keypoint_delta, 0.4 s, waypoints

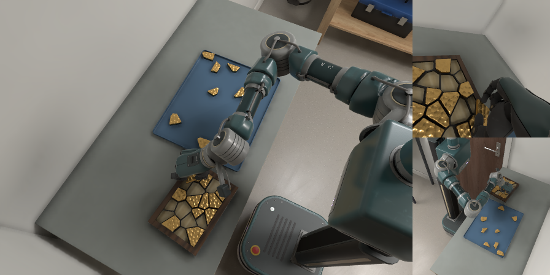R -42 845 257, 1 100 -1, -100 1 -3, 13, tips 17 27 107, 18 65 108, 6 45 63, -10 43 56, -22 42 51. Base. Camera 1759, 0 91 42, 100 0 0

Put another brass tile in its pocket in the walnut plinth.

R445505427482500492512499513t501508496i501491496m500500500r500500500l500500500 B500500500
